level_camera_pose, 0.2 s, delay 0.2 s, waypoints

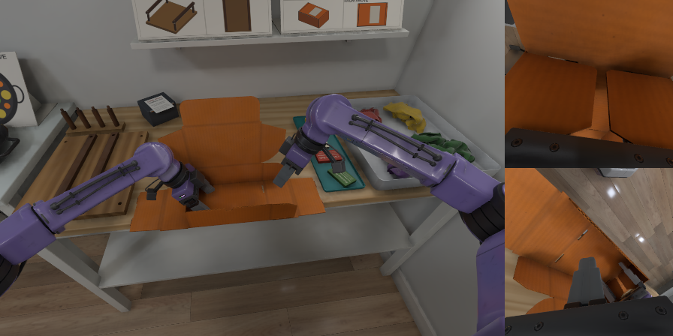R 71 466 411, -42 91 -8, -40 -26 -88, 0. L -128 565 420, 49 87 6, -12 -1 99, 77. Base. Head -7 46. Camera 1405, 0 71 70, 100 0 0
R518617353458591492460474412000 L468641355549587506488499599077 B500500500 E500500

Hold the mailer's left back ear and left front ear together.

R528618358446584495441457432000 L468646355549587506489500599076 B499500500 E499500
